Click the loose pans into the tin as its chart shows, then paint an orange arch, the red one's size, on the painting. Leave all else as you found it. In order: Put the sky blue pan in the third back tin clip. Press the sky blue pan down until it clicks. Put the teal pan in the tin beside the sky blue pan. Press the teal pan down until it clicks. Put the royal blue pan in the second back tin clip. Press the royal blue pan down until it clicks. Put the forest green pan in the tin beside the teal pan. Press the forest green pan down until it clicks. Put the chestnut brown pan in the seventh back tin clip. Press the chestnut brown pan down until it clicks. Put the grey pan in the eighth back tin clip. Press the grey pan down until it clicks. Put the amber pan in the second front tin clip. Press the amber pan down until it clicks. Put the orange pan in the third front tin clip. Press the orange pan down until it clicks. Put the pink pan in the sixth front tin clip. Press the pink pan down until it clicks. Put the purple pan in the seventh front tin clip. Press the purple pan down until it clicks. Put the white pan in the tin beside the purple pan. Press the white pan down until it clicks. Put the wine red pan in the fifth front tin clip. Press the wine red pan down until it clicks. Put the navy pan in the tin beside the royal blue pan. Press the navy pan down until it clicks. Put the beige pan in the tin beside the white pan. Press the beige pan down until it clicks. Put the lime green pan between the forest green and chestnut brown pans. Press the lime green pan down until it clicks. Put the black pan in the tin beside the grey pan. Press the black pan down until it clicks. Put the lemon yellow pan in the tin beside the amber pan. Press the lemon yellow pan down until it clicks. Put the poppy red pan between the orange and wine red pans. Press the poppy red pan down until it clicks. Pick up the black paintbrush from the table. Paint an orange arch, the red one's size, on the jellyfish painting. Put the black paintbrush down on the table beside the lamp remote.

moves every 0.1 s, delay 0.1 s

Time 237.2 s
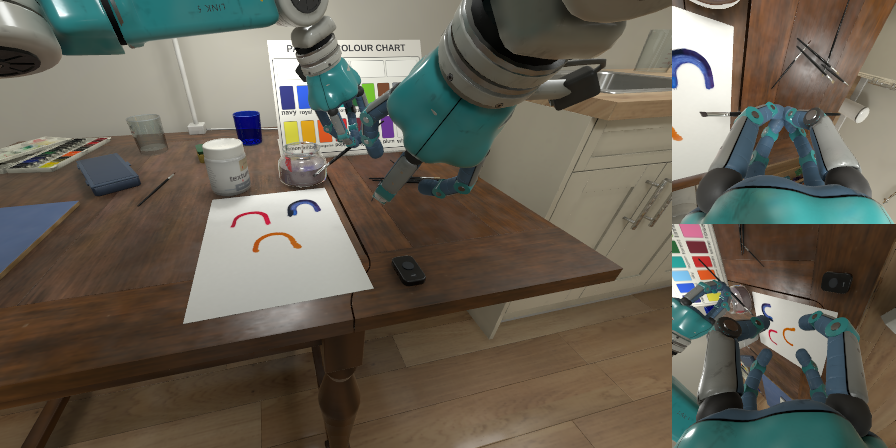C533 R516528317485574565443547433046t500471623i530500623m500530623r470500623e593471270 L507539371534592519523472593000t500505622i507500623m500492623r493500623e432493318 E520533

L526522463492511518500
L526522463493511518500
L525525464494511518500
L522527468495510516500
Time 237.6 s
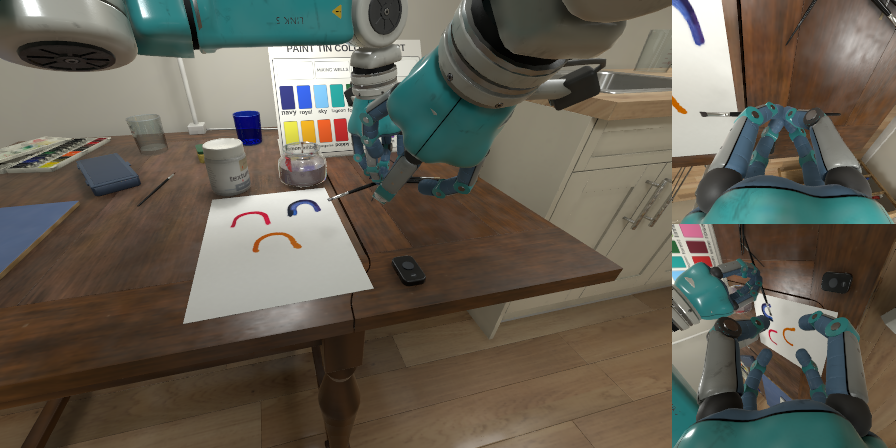C533 R516528317485574565443547433046t500471623i530500623m500530623r470500623e593471270 L518550355510599504543492590000t500505622i507500623m500492623r493500623e452492316 E520533

L515527479497507511500
L507523490499503505500
L502513497
hold
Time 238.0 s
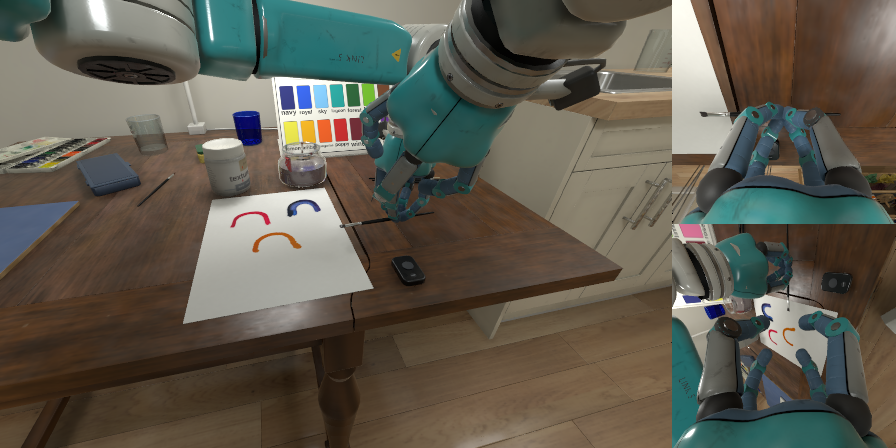C533 R516528317485574565443547433046t500471623i530500623m500530623r470500623e593471270 L522560349500600500549500587000t500505622i507500623m500492623r493500623e463495311 E520533

L500499499
hold
Lt500486491i479500486m500520486r520500486
L500504500t500489493i483500489m500516489r516500489
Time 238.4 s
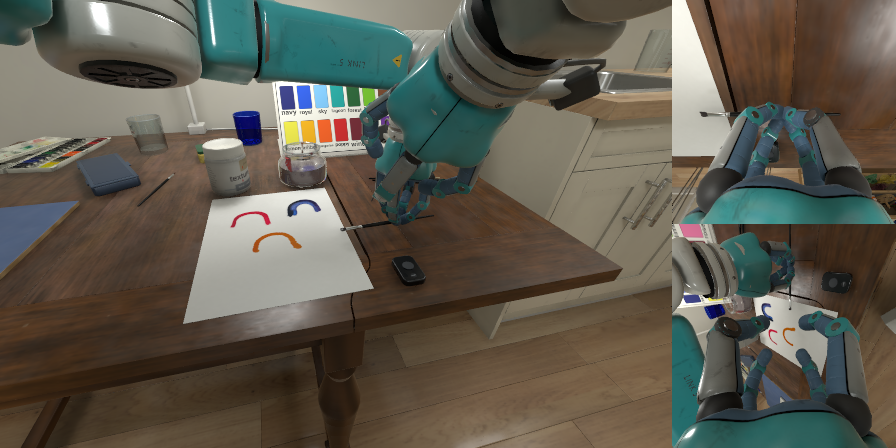C533 R516528317485574565443547433046t500471623i530500623m500530623r470500623e593471270 L522560349500600500549500587000t500505623i507500623m500492623r493500623e462495311 E520533

L500510499t500491495i486500492m500513492r513500492
L500511499t500492496i489500494m500510494r510500494
L499508499t500494497i490500495m500509495r509500495
L500505499500501500500i492500495m500508495r508500495
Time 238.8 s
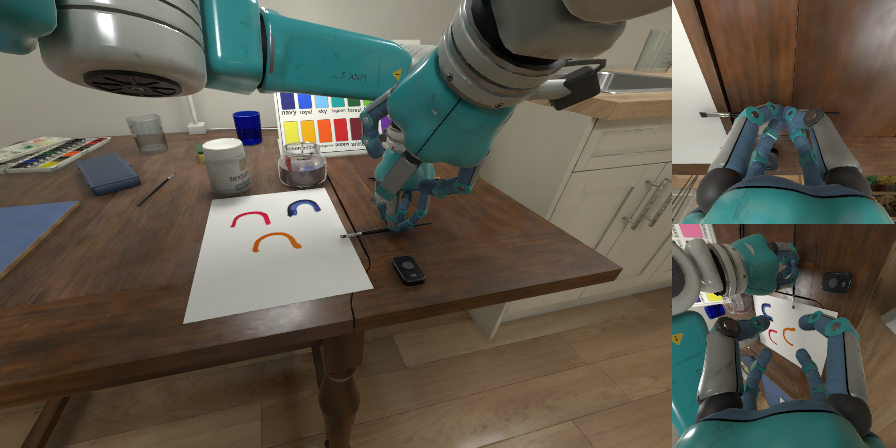C533 R516528317485574565443547433046t500471623i530500623m500530623r470500623e593471270 L522565349500600500549500587000t500505623i508500623m500492623r493500623e464497309 E520533

L500503499t500495497i492500496m500507496r507500496
L500502499i493500496m500506496
Lt500495498i494500497m500506497r506500497
Lm500505497
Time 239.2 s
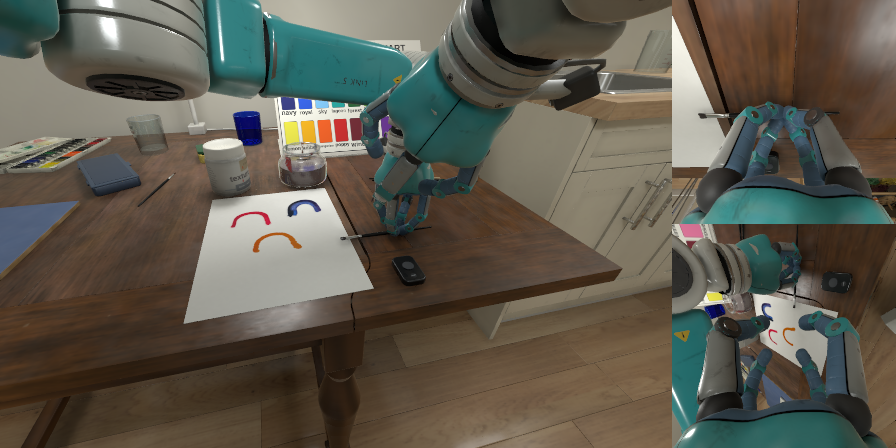C533 R516528318485574565443547433046t500471623i530500623m500530623r470500623e593471270 L523565350500600500550500587001t500506623i508500623m500492623r492500623e465497309 E520533

Lt500496498r505500497
Lt500497498i496500498m500504498r504500498
Lt500499499i498500499m500501499r501500499
Lt500501500i501500500m500499500r499500500
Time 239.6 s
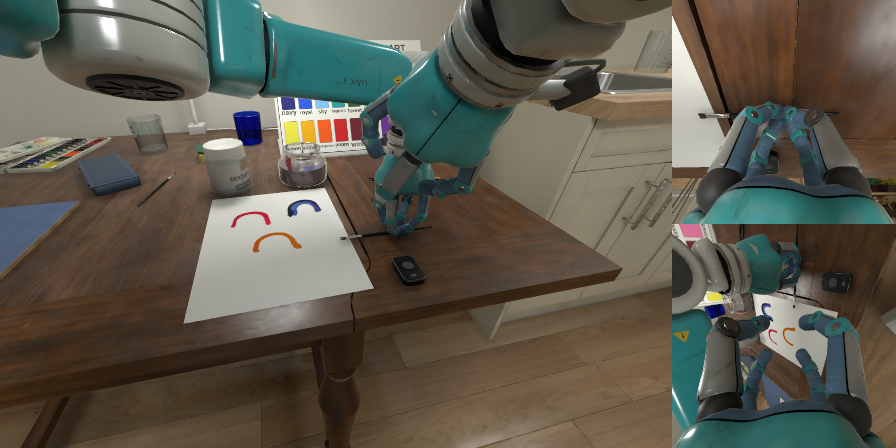C533 R516528318485574565443547433046t500471623i530500623m500530623r470500623e593471270 L523565350500600500550500587001t500506623i508500623m500491623r492500623e464497309 E520533

Lt500502500i502500500m500498500r498500500
Lt500503500i504500500m500496500r496500500
Lt500505500i505500500m500495500r495500500
Lt500509500i507500500m500492500r493500500
